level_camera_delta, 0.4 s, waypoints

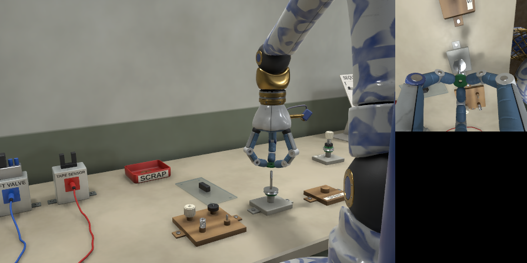R 166 271 787, 0 100 0, -25 0 -97, 22, tips 0 -21 132, 16 9 132, -16 9 132. Base. Camera 379, -1 23 97, 100 3 0

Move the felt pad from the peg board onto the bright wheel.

R504507504500499499485t500507496i492494494m507494495 B500500500
